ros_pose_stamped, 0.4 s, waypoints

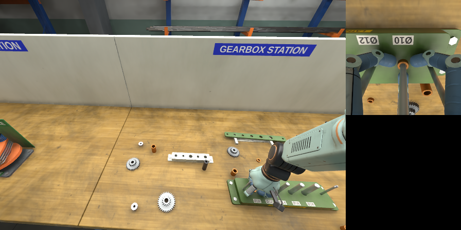R 291 -109 33, -1 0 -100, 50 87 0, 25, tips 0 -21 133, 18 10 133, -17 10 132. Base. Camera 58 215 646, 75 4 -66, 6 -100 0
pose: {position: {x: 0.2914, y: -0.1093, z: 0.0328}, orientation: {x: -0.257, y: -0.966, z: 0.000, w: 0.004}}
gripper: {position: 0.0248}
thumb: {thumb_x: 0.0000, thumb_y: -0.0208, thumb_z: 0.1327}
index: {index_x: 0.0176, index_y: 0.0103, index_z: 0.1327}
middle: {middle_x: -0.0175, middle_y: 0.0100, middle_z: 0.1323}
base: {forward: 0.0000, left: 0.0000, turn_left: 0.000}

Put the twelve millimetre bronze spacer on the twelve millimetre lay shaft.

pose: {position: {x: 0.2931, y: -0.1112, z: 0.1334}, orientation: {x: -0.257, y: -0.966, z: 0.000, w: 0.004}}
gripper: {position: 0.0250}
thumb: {thumb_x: 0.0000, thumb_y: -0.0207, thumb_z: 0.1328}
index: {index_x: 0.0178, index_y: 0.0106, index_z: 0.1329}
middle: {middle_x: -0.0175, middle_y: 0.0099, middle_z: 0.1320}
base: {forward: -0.0002, left: -0.0001, turn_left: 0.000}
